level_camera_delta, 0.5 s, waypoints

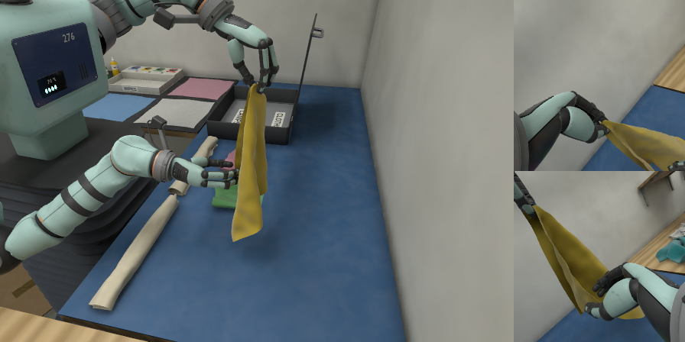R -52 351 499, 87 21 45, 46 0 -89, 20, tips 13 23 104, 18 55 105, 4 56 106. L 0 175 489, 16 98 -6, -93 17 32, 0, tips 12 -35 103, 18 -46 105, 3 -44 104. Base. Camera 527, 0 58 81, 100 0 0

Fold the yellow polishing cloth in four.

R516504507500500500498t500501500i500500500m500500500 L500500500t502489496i499509496m500502500 B500500500
